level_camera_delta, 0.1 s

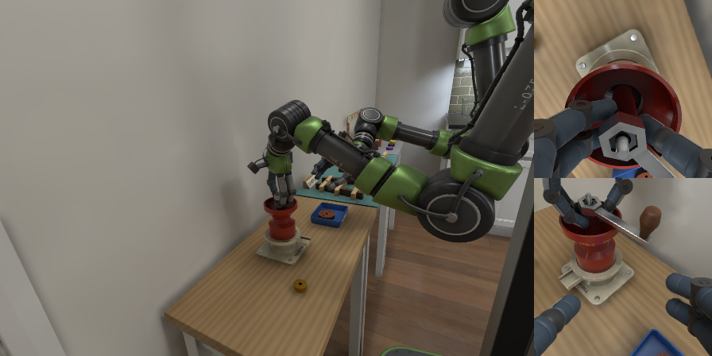R 149 285 736, -80 57 -16, -28 -13 95, 70, tips 0 -44 145, 12 43 146, -12 43 147. L 12 307 655, 0 100 0, -45 0 89, 14, tips 0 18 144, 12 -14 145, -12 -13 146. Camera 462, -3 34 94, 100 8 0

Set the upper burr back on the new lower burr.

R500500500500500500499t500500501i500500500m500500500 L500501500500500500486t500490497i500511496m500507498
